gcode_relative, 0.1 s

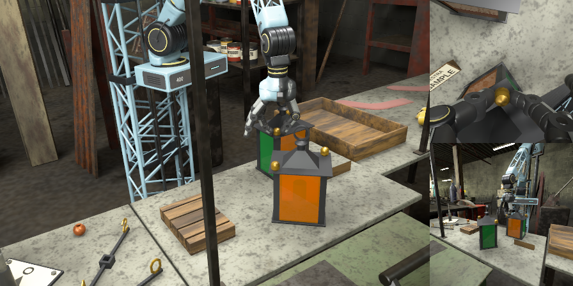R 649 -79 975, 0 0 -100, -81 -59 0, 17, tips 0 -20 175, 30 95 176, 0 20 177, -30 95 176. Base. Camera 1318 -1059 1486, -63 65 -42, 74 67 -6

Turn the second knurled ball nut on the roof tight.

G91 G1 X0.0 Y0.0 Z0.0 A0.0 B0.0 C-2.6 S2.0
